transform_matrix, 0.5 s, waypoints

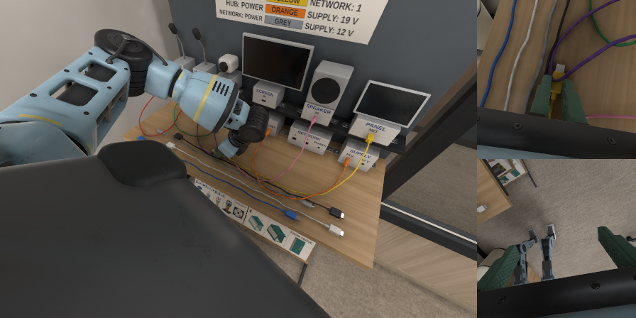R 433 -276 306, 0 0 -100, 0 -100 0, 110. L 446 409 19, -15 56 -82, 96 26 1, 16. Base. Head 44 50. Camera 175 53 509, 46 45 -77, 70 -71 0
right matrix: 1.000 0.000 0.000 0.433 0.000 -1.000 0.001 -0.276 0.000 -0.001 -1.000 0.306; gripper: 0.110
left matrix: -0.218 0.965 -0.148 0.446 0.785 0.264 0.560 0.409 0.579 0.006 -0.815 0.019; gripper: 0.016
base: 0.000 0.000 0.000
head: 0.774 0.873

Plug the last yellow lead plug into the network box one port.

right matrix: 1.000 0.000 0.000 0.433 0.000 -1.000 0.000 -0.276 0.000 0.000 -1.000 0.306
left matrix: -0.177 0.977 -0.120 0.449 0.795 0.214 0.568 0.405 0.580 0.005 -0.815 0.047; gripper: 0.000
head: 0.772 0.873
